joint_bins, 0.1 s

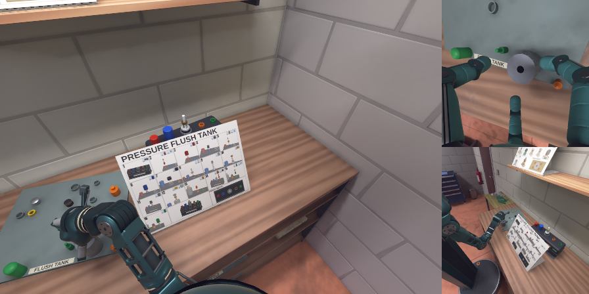R joints -45 14 121 36 -73 154, 340 406 113, 8 50 -87, -13 -86 -50, 76, tips 0 -46 152, 40 23 152, -40 23 152. Torso joints 634. Base. Camera 111 0 703, 71 0 -70, 0 -100 0

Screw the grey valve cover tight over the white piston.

128 128 128 128 129 128 132 128 128 128 128 128 128 128 128 128 126 128 128 128
